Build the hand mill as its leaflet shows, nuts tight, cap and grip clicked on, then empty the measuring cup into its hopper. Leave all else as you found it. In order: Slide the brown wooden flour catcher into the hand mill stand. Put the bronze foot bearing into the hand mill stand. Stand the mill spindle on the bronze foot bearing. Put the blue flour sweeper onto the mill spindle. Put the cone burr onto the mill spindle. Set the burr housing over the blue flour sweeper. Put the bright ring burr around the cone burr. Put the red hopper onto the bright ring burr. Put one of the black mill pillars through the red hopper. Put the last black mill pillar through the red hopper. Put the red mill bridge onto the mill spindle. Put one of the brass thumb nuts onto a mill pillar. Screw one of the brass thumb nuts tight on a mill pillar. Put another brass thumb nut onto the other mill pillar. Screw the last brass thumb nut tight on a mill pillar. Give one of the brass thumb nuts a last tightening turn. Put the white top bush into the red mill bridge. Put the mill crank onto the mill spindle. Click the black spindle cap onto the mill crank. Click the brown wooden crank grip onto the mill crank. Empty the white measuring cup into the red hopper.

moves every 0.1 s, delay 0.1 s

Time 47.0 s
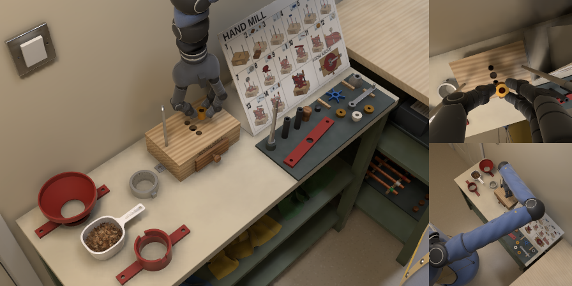C551 R490739470506600501592495538015t500481676i515518678m485519678e576607507

R496510502
hold
hold
hold
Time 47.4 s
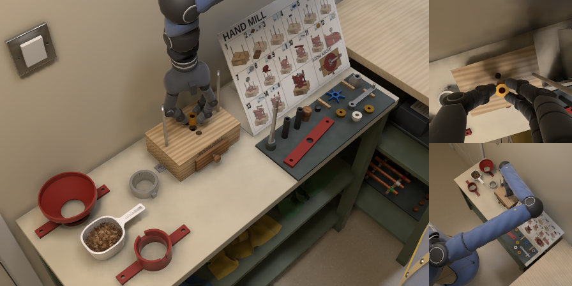C551 R486744471505600501592495538015t500481676i515518678m485519678e573611506

hold
hold
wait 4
R501499498
hold
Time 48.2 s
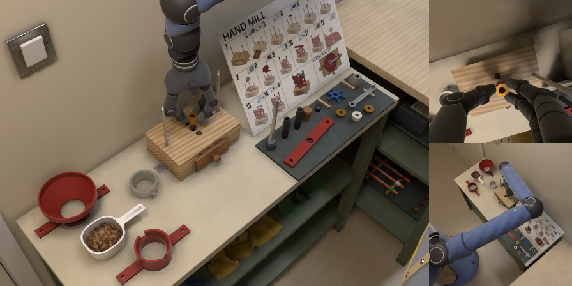C551 R486744471504600501592496538015t500481676i515518678m485519678e573611506

R501498499
hold
hold
R500502496
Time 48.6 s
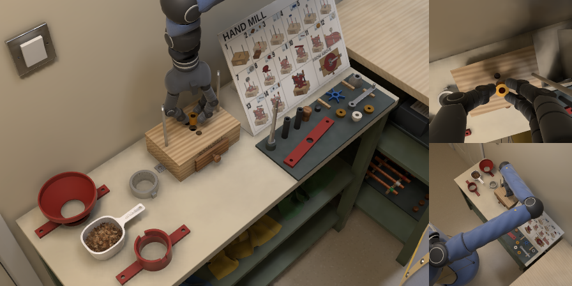C551 R486744471504600501592496538015t500481676i515518678m485519678e574611507

R500505495
R500506496
R500505498
R501503498
